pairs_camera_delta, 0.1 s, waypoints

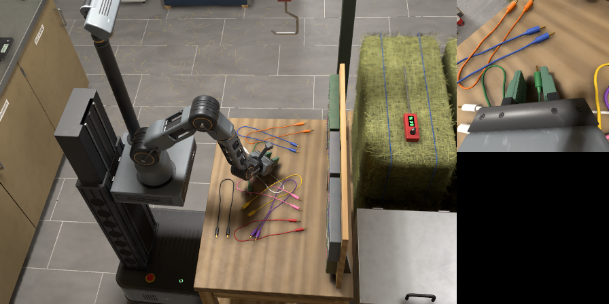R 178 28 2212, 65 -21 73, 71 52 -48, 29. Base. Camera 1812, -10 -60 -79

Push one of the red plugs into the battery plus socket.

position x=+1 y=-1 z=+0 rotation rx=-0.2 ry=+0.0 rz=-0.1 | base forward=+0 left=+0 turn_left=+0.1
